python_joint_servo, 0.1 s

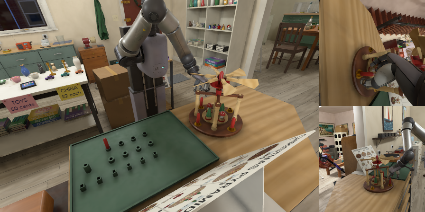R joints 137 -14 62 125 -110 -56 109, 323 142 87, 16 -22 -96, 84 54 2, 29, tips 13 11 104, 12 68 105, 5 37 64, -8 34 55. Torso joints 744. Base. Camera 869 -360 485, -76 35 -54, 46 89 -7
arm.servo_j([2.400, -0.241, 1.077, 2.175, -1.913, -0.972, 1.902])
arm.gripper.move(0.029)
arm.move_thumb(0.013, 0.011, 0.104)
arm.move_index(0.012, 0.068, 0.105)
arm.move_middle(0.005, 0.037, 0.064)
arm.move_ring(-0.008, 0.034, 0.055)
torso.move(0.744)
base.move(0.000, 0.000, 0.000)

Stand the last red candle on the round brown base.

arm.servo_j([2.512, -0.228, 1.276, 2.205, -1.605, -1.148, 1.932])
arm.gripper.move(0.028)
arm.move_middle(0.005, 0.037, 0.063)
